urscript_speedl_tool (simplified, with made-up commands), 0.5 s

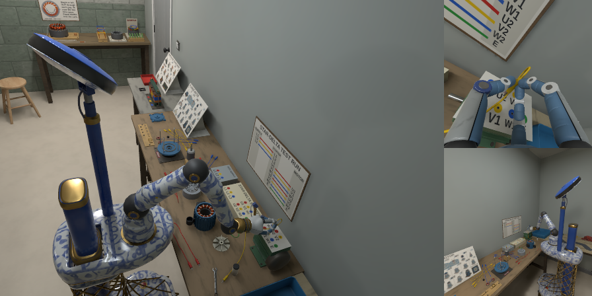R 376 1083 904, 91 25 34, 38 -14 -92, 4, tips 0 -13 146, 6 6 144, -5 6 144. Base. Camera 1302, 7 59 80, 99 -11 0

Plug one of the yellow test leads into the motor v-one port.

speedl(in_tool([-0.033, 0.022, -0.010, 0.47, 0.01, 0.02]), a=5)
rq_move(226)
set_thumb([0.000, 0.012, -0.010])
set_index([-0.013, -0.007, -0.014])
set_middle([0.014, -0.007, -0.015])
set_base([0.000, 0.000, 0.000])
